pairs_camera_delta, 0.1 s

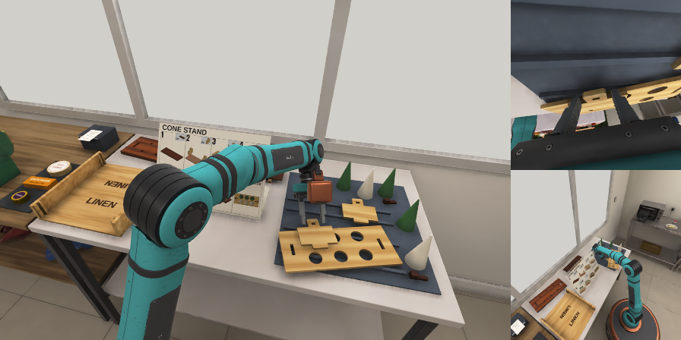R 188 164 872, 5 99 -9, 100 -4 7, 53. Camera 700, 1 -79 -61

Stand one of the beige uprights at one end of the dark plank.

position x=+0 y=+3 z=+1
